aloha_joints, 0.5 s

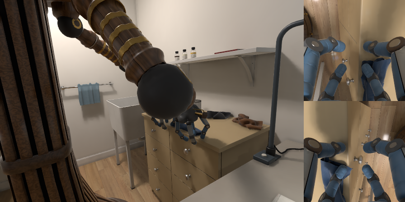R joints 80 45 -119 118 25 -84 -85, 530 -245 160, 25 -4 -97, -67 71 -21, 57, tips 0 -38 179, 38 0 178, 0 39 179, -39 1 179. L joints 28 63 -119 108 40 -78 -40, 537 14 160, 25 4 -97, 68 70 21, 58, tips 0 38 179, 38 0 179, 0 -39 179, -38 0 179. Torso joints 463. Base. Camera 0 -781 494, 48 86 -18, 86 -50 -7
[0.493, 1.107, -2.073, 1.885, 0.692, -1.355, -0.694, 0.29, 0.000, 0.038, 0.179, 0.038, 0.000, 0.179, 0.000, -0.039, 0.179, -0.038, 0.000, 0.179, 1.396, 0.782, -2.081, 2.057, 0.439, -1.462, -1.476, 0.29, 0.000, -0.038, 0.179, 0.038, 0.000, 0.178, 0.000, 0.039, 0.179, -0.039, 0.001, 0.179, 0.463, 0.000, 0.000, 0.000]

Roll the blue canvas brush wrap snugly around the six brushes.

[0.499, 1.109, -2.078, 1.882, 0.700, -1.355, -0.700, 0.29, 0.000, 0.039, 0.179, 0.038, 0.000, 0.178, 0.001, -0.039, 0.179, -0.037, -0.002, 0.179, 1.401, 0.793, -2.079, 2.046, 0.450, -1.461, -1.485, 0.29, 0.000, -0.038, 0.179, 0.039, 0.000, 0.179, 0.000, 0.039, 0.179, -0.038, -0.001, 0.179, 0.462, 0.000, 0.000, 0.000]
